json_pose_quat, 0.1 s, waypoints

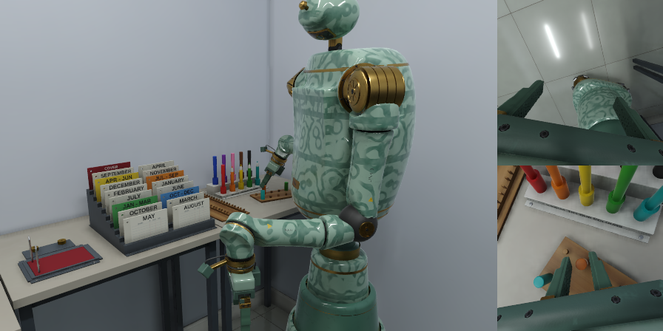R 119 -564 857, 44 -23 -87, -47 -88 0, 28. L 355 247 775, 0 0 -100, 0 -100 0, 110. Base. Camera 474 1032 1321, -17 -96 -23, -98 18 -1
{"right": {"position": [0.119, -0.564, 0.857], "rotation": [0.061, 0.938, -0.234, 0.249], "gripper": 0.028}, "left": {"position": [0.355, 0.247, 0.775], "rotation": [0.000, 1.000, 0.000, 0.000], "gripper": 0.110}, "base": [0.000, 0.000, 0.000]}

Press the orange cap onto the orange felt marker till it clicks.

{"right": {"position": [0.119, -0.565, 0.835], "rotation": [0.062, 0.937, -0.235, 0.249]}, "left": {"position": [0.355, 0.247, 0.774]}}
